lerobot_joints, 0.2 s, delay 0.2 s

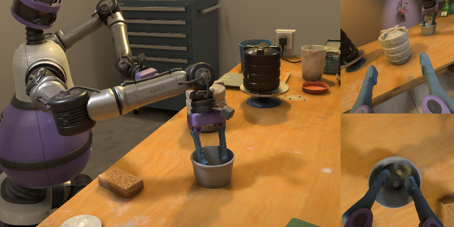R joints 130 81 -123 85 76 -96 -97, 432 -659 67, 3 -33 -94, -99 -12 1, 40. L joints 116 3 -121 110 -9 -38 -49, 455 -182 108, 49 -85 -21, -86 -50 -1, 100. Torso joints 13. Camera 79 -1527 577, 25 89 -38, 95 -30 -6
{"right_j1.pos": 129.7, "right_j2.pos": 81.4, "right_j3.pos": -122.8, "right_j4.pos": 85.1, "right_j5.pos": 75.7, "right_j6.pos": -95.7, "right_j7.pos": -96.7, "right_grip.pos": 40, "left_j1.pos": 116.3, "left_j2.pos": 3.4, "left_j3.pos": -121.0, "left_j4.pos": 110.4, "left_j5.pos": -9.3, "left_j6.pos": -38.2, "left_j7.pos": -48.5, "left_grip.pos": 100, "t1.pos": 13.0}

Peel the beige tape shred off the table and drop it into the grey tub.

{"right_j1.pos": 129.7, "right_j2.pos": 84.0, "right_j3.pos": -120.7, "right_j4.pos": 85.2, "right_j5.pos": 77.4, "right_j6.pos": -93.7, "right_j7.pos": -115.0, "right_grip.pos": 29, "left_j1.pos": 116.3, "left_j2.pos": 3.4, "left_j3.pos": -121.0, "left_j4.pos": 110.4, "left_j5.pos": -9.3, "left_j6.pos": -38.2, "left_j7.pos": -48.5, "left_grip.pos": 100, "t1.pos": 13.0}
